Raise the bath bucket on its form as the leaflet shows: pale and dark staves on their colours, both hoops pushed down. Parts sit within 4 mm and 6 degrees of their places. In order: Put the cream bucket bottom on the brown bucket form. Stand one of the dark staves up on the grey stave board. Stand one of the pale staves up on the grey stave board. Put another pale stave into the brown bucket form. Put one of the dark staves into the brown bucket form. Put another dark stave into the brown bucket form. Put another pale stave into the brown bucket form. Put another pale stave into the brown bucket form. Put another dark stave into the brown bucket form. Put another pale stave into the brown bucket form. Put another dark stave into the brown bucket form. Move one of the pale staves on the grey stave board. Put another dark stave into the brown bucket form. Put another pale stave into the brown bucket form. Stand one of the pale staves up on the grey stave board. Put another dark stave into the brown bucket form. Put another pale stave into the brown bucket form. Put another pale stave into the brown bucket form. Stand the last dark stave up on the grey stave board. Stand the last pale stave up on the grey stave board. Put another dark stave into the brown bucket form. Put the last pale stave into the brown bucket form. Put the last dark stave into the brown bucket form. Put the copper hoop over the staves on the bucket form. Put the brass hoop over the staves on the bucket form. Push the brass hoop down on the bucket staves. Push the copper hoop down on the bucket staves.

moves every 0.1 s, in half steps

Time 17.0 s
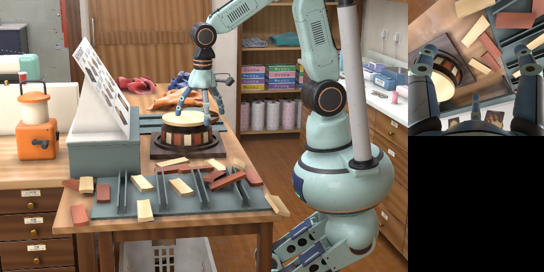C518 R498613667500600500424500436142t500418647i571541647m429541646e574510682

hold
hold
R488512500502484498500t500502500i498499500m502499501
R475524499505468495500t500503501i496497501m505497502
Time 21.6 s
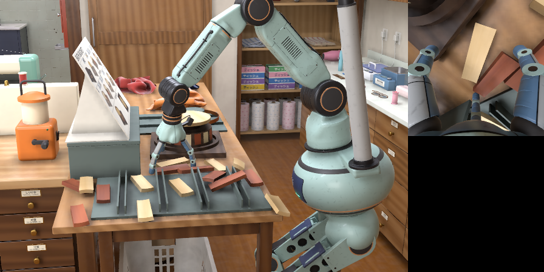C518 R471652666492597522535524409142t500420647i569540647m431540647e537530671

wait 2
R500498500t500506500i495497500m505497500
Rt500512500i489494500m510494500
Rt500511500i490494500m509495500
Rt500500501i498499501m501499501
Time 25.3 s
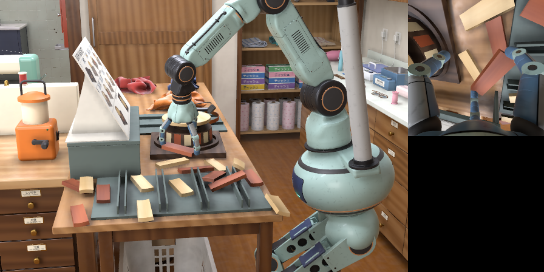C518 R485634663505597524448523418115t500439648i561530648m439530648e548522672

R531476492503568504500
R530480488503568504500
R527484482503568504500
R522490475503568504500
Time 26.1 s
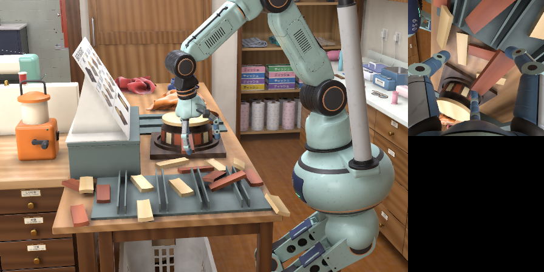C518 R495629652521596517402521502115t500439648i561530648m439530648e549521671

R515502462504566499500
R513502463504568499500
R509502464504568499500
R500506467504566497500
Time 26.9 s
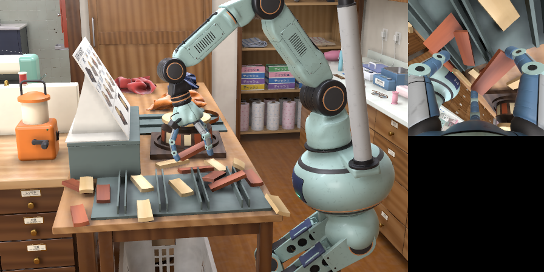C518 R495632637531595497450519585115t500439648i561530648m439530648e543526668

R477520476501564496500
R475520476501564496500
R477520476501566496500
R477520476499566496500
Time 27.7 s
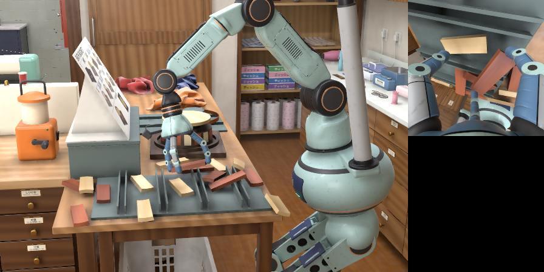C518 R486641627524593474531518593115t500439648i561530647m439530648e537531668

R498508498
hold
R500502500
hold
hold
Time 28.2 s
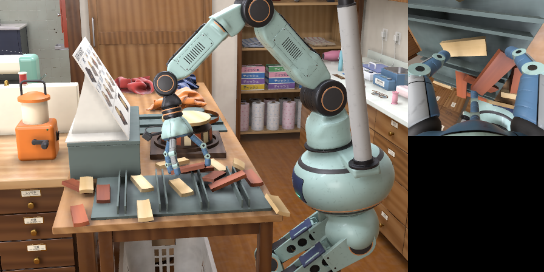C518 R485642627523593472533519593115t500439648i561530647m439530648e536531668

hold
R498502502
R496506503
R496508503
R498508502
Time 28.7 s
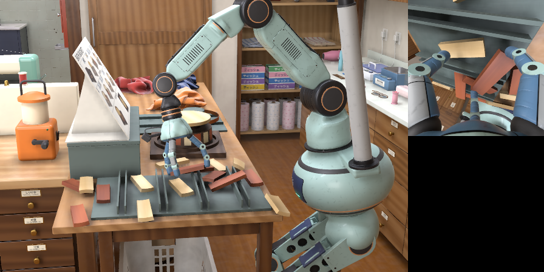C518 R485644628523593472533519593115t500439648i561530647m439530648e535532668

R498506502
R500506500
R500506500
R500506500
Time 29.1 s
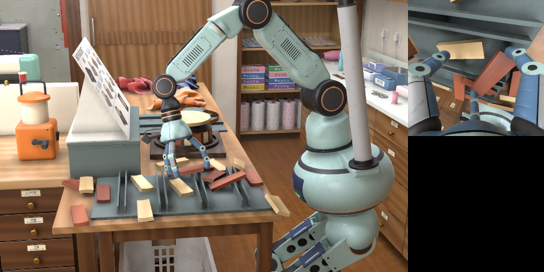C518 R485645628523593473533519593114t500439648i560530647m439529648e535532668

R500506500
R500498500
hold
hold
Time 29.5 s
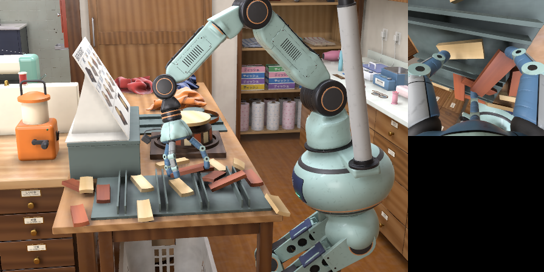C518 R485645628523593473533519593114t500439648i560530647m439529648e535532668

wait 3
Rt500499501i489498502m511498502
Rt500492500i496502501m504502501
Rt500486499i505506500m496506500
Rt500486498i507508499m493508499
Rt500491498i506508498m494508498
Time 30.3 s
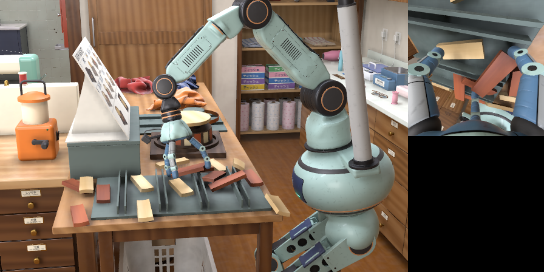C518 R485645628523593473533519593131t500426648i565535648m436535648e535532668

Rt500495499i503504499
Rt500498500m499502500
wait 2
Rt500501500
hold
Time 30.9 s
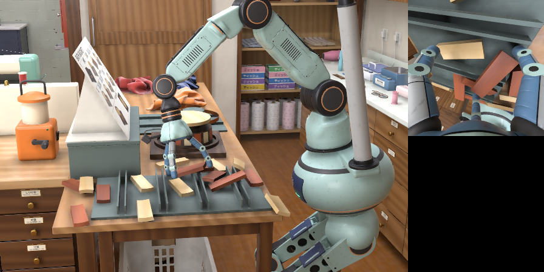C518 R485645628523593473533519593140t500423647i568539647m432539647e535532668

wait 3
R500496500
R498494500
R494484501500498500500
R490470502500496500500
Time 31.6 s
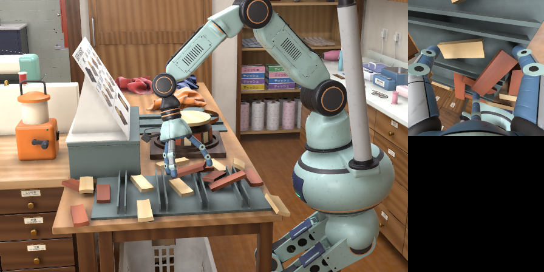C518 R484643628523593473532519593140t500423647i568539647m432539647e535532668

R493466503496480501500t500511500i489494500m509494500
R496472503493458503500
R500478502488440502500t500509499i490494499m509495499
R502480500486430501500t500505499i490494499m508495499
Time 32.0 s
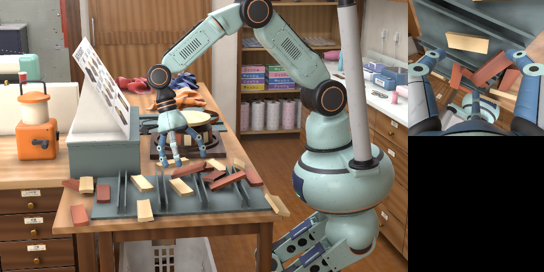C518 R483636629529592475505525597117t500433647i557533647m442533647e535532668

R504482499484426499500t500504500i490494500m509495500
R504482499483426497500t500505500i489493500m510494500
R504482499485426495500t500507500i489493500m511494500
R502482500484424493500t500508500i489494500m510494500
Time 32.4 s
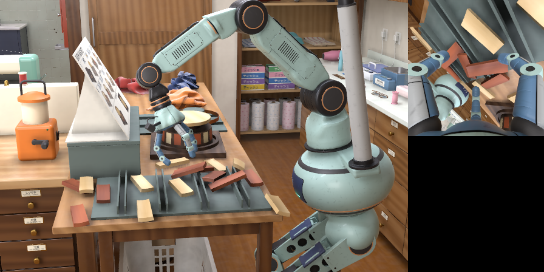C518 R485632629542589484454536581094t500440647i544525646m453527647e531537665

R502484500486426491500t500509500i489494500m510494500
R504484497488426490500t500509500i490495500m510494500
R506482497489424488500t500509500i496498500m510495500
R506482497491424485500t500511500i497498500m505498500
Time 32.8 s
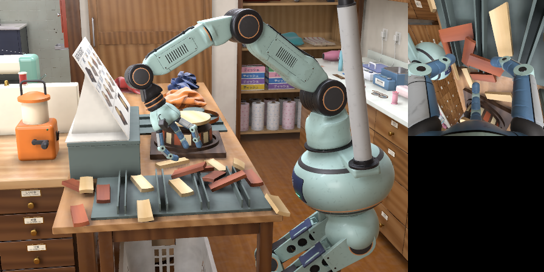C518 R486628629553585503422548540069t500451647i533519646m465520647e527543659

R506484497493426485500t500512500m504498500
R506484497497426484500t500502500i496497500m505497499
R507484497499424482500t500509498i485491496m515491495
R510490498500424482500t500504499i496498499m504497499
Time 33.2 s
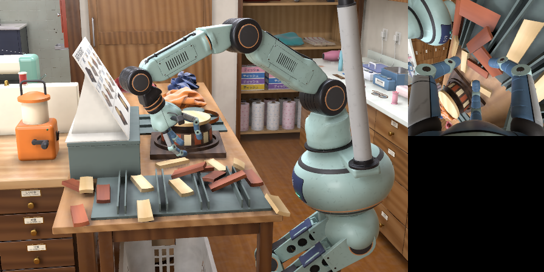C518 R487624629554579530419558492053t500460646i528516646m473516645e526549651

R514496499503426483500t500513498i489494497m510494497
R516500499505428485500t500500501i508505502m492505502
R516500499508426486500
R516500499509426486500
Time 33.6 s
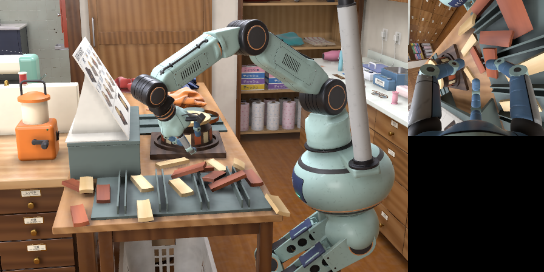C518 R489624630538572558442568454049t500466646i528516646m473516645e531548643

R518500499512426488500m496502501
R518502499512426489500t500499500
R520502500513426491500
R520500500515426491500
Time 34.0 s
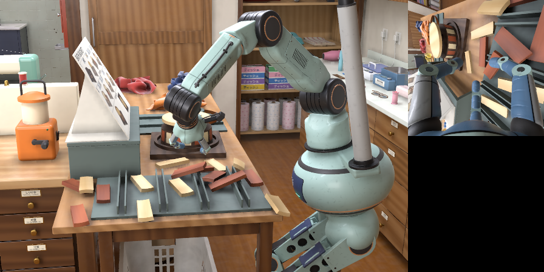C518 R492624631505564577480576438056t500464646i531518646m469518646e540541639

R518500500515428495500
R519504502516426497500
R519508504516428499500
R517510505516428501500
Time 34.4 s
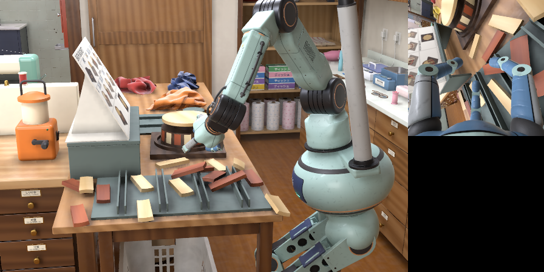C518 R495624631464555575516583447056t500464646i531518646m469518646e551532640

R517512503515428503500
R517514503515428505500
R515514505514428508500
R514514508512428510500
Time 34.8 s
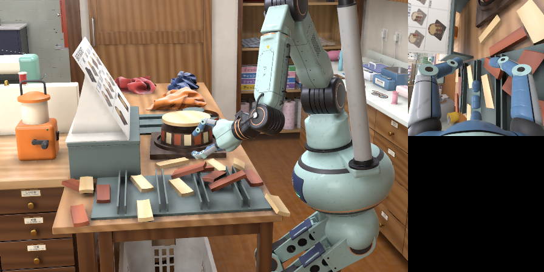C518 R497627631427545551536589472056t500464646i531518646m469518646e558525644

R512512508510440508500
R509512504507458507500
R504512501503476504500
R500510500500490502500
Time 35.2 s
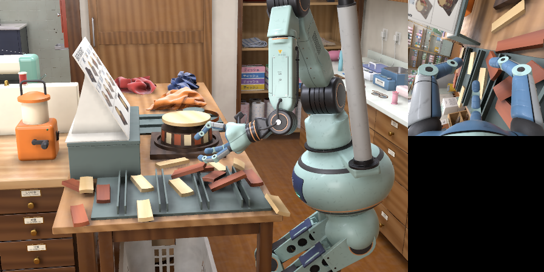C518 R499629632412539526538592489056t500464646i531518646m469518646e559523647

R500506500
hold
R500500500
hold
hold
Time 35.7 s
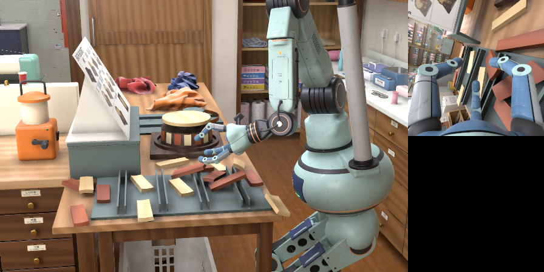C518 R499630632411539525538592490056t500464646i531518646m469518646e559524646

R500508502503500495500
R500518502508498490500
R498526502508498488500
R498528502508500488500
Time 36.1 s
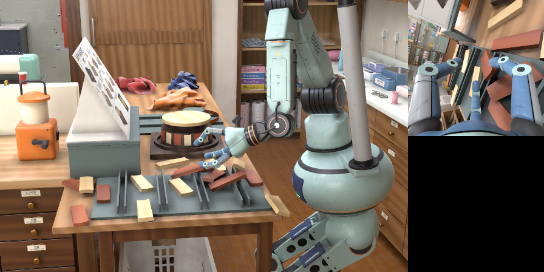C518 R499634632414544526544590494056t500464646i531518646m469518646e558525646

R500520502
R500510502
R500504502
hold
hold
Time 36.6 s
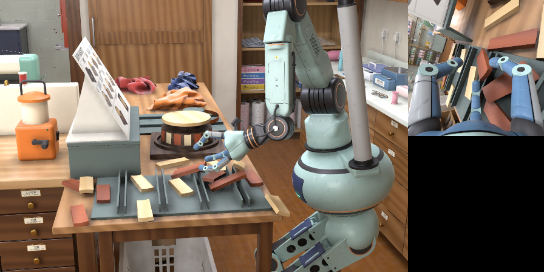C518 R499637633415545527545589495056t500464646i531518646m469518646e556526644

R500502500
R500506500
R502508502
R502510502
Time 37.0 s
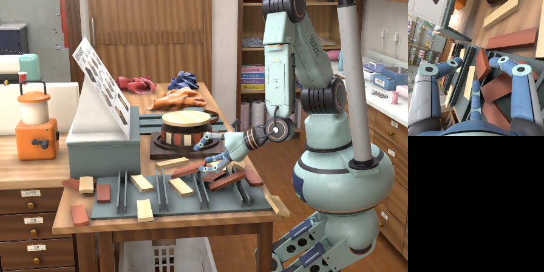C518 R499638633415545527545589495056t500464646i531518646m469518646e556527643

R500508502
R500506500
R500506500
R500506500
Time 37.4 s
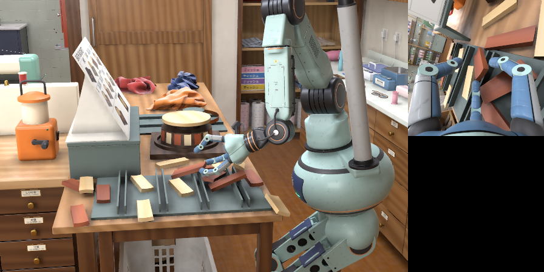C518 R499639633415545527545589495056t500464646i531518646m469518646e555528642

R500506502
R500506502
R500508500
R500506500
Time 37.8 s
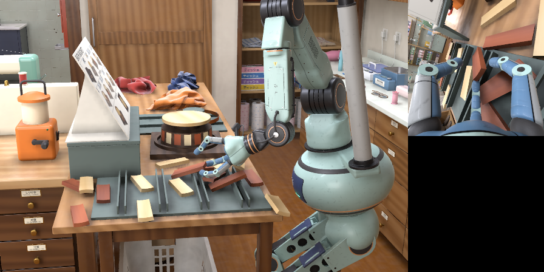C518 R499641633415545527545589495056t500464646i531518646m469518646e554529641

R500506500
R500506500
R500504500
hold
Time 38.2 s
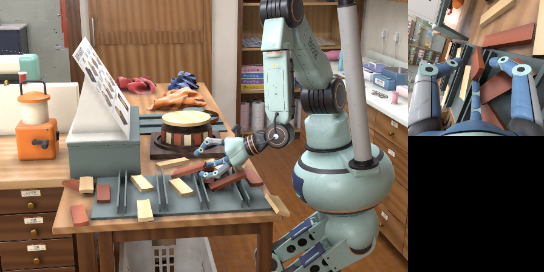C518 R499642633415545527545589495056t500464646i531518646m469518646e554530640

hold
hold
R500496500
R500492500t500506500i495497500m505497500
Rt500501500i499499500m502499500
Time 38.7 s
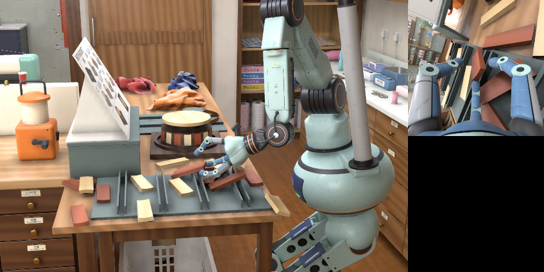C518 R499641633415545527545589495051t500467646i529517646m471517646e554529641

Rt500504499i494497499m506497499
Rt500505500i496498500m504498500
Rt500504500
Rt500503501i497498501m503498501
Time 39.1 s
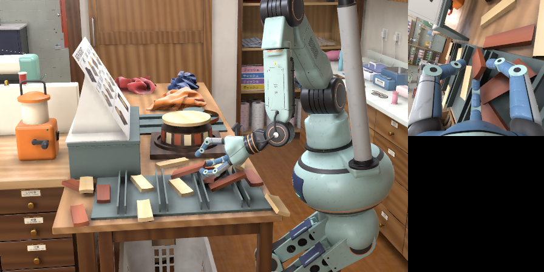C518 R499641633415545527545589495043t500471646i526515646m474515647e554529641

Ri500500501m501500500
Rt500503499i496497498m505497498
Rt500506497i491495496m509495496
Rt500511497i486492495m513492495
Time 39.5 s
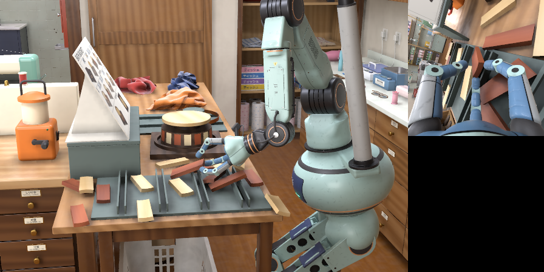C518 R499641633415545527545589495031t500476645i520511644m480511644e554529641

Rt500501501i500500501m500500501
Rt500499501i501501501m499501501
Rt500495502i506504503m494504503
R500502500i503502502
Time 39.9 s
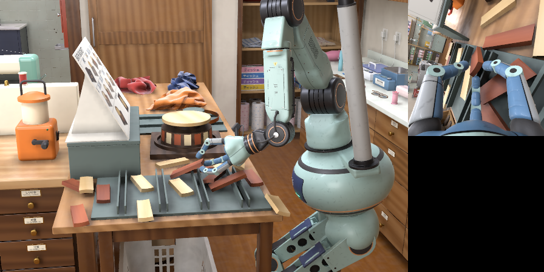C518 R499641633415545527545589495031t500476646i520512646m480512645e554529641

R500504500
hold
hold
hold
Rt500489500i509505500m490506500
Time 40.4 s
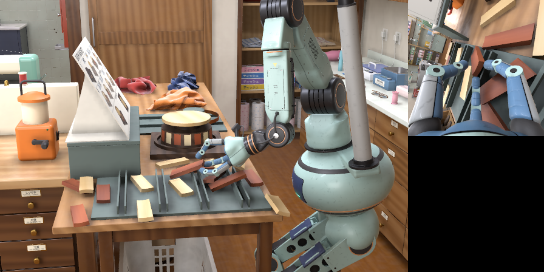C518 R499641633415545527545589495035t500474646i522513647m478513646e554529641

hold
hold
hold
hold
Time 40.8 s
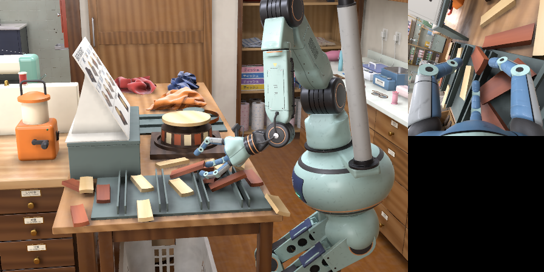C518 R499641633415545527545589495056t500464646i531518647m469518646e554529641

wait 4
R500498500
hold
R500498500
R500496500
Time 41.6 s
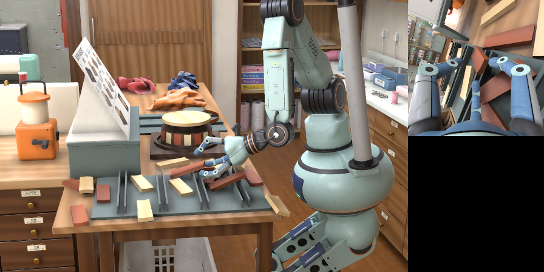C518 R499641633415545527545589495056t500464646i531518647m469518646e554529641

R500492498
R500486498
R500484498
R500486500
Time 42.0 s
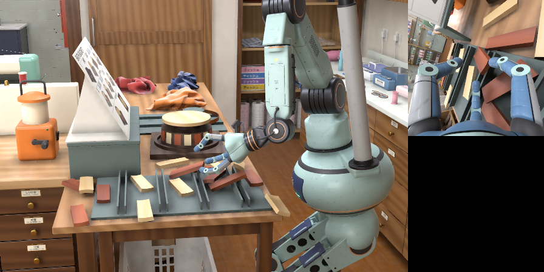C518 R499638633415545527545589495056t500464646i531518647m469518646e556527643

R500488500
R500492500
hold
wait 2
Rt500492500i507504499m493504500
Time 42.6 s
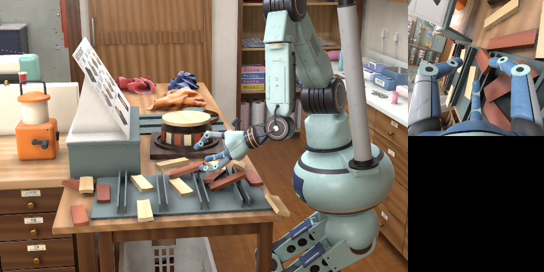C518 R499637633415545527545589495056t500464646i531518647m469518646e557526644

hold
Ri506504500
hold
hold
Ri501500500
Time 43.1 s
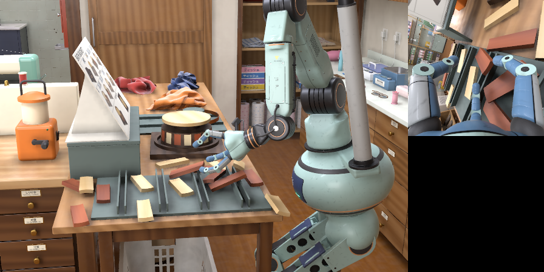C518 R499637633415545527545589495072t500456646i538522647m462522646e557526644

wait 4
R500498500
R500492498
R500482498
R500468498
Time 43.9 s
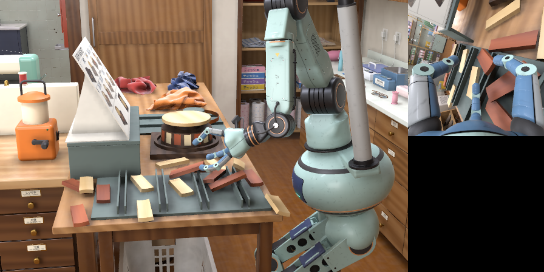C518 R499634633415545527545589495072t500456646i538522647m462522646e558525646

R500458498
R499456496
R499462496
R500474498
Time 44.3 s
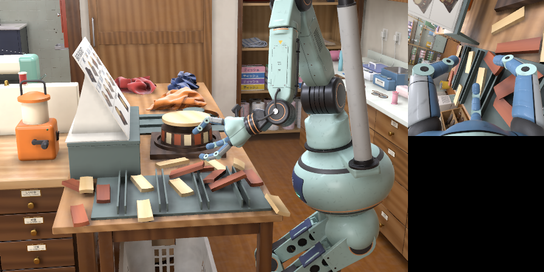C518 R499625632415545526546589495072t500456646i538522647m462522646e562520653

R500486498
hold
hold
hold
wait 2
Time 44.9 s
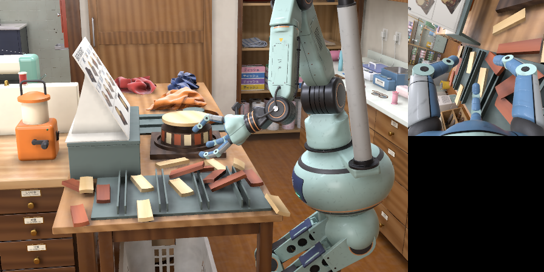C518 R499624632415545527545589495072t500456646i538522647m462522646e563519654

R485504519497508493500t500488500i510506500m489506500
R471510540493518483500t500478500i520512500m479512500
R455518562487528474500t500467500i525515501m475514501
R444524578484536469500t500478501i522513500m479512500
